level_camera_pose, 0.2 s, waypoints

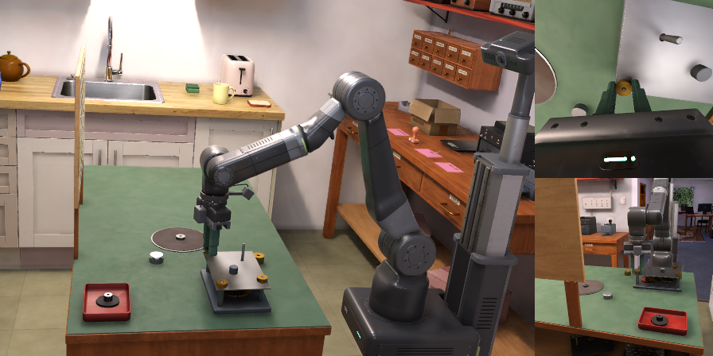R -71 718 1542, 0 100 0, 46 0 -89, 23. Base. Camera 798, 3 32 95, 99 -10 0
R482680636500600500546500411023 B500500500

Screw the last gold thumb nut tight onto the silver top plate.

R482680636500600500546500411032
